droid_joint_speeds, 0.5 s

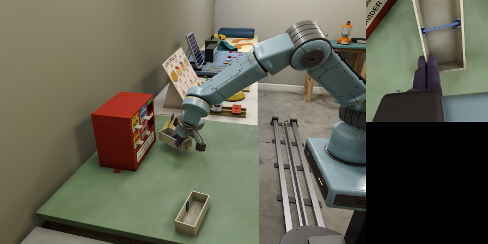R joints -38 49 -35 91 4 34 33, 673 118 64, 36 -23 -90, -56 -83 -1, 2. Torso joints 505. Base. Camera 522 917 552, 15 -88 -45, -99 -16 -1

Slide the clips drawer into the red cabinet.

[0.41, -0.34, 0.48, 0.21, -0.10, -0.42, -0.69, 1.00, 0.000, 0.000, 0.000, 0.000]
